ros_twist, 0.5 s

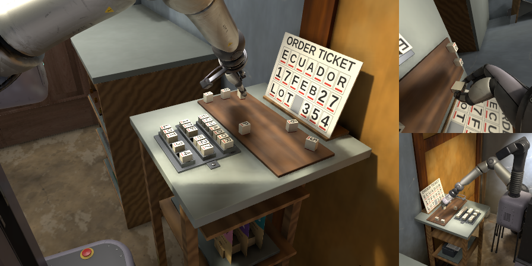R 580 -12 878, 47 -6 -88, 12 99 0, 11, tips 13 22 104, 13 55 106, 5 37 56, -8 34 50. Base. Camera 209 -701 1261, 28 78 -55, 93 -36 -2

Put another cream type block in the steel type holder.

twist: {linear: {x: -0.217, y: -0.115, z: -0.012}, angular: {x: 0.02, y: 0.00, z: -1.87}}
gripper: {position: 0.000}
thumb: {thumb_x: 0.000, thumb_y: 0.000, thumb_z: 0.000}
index: {index_x: 0.000, index_y: 0.000, index_z: 0.000}
middle: {middle_x: 0.000, middle_y: 0.000, middle_z: 0.000}
ring: {ring_x: -0.001, ring_y: 0.001, ring_z: -0.003}
cmd_vel: {linear: {x: 0.000, y: 0.000}, angular: {z: 0.000}}
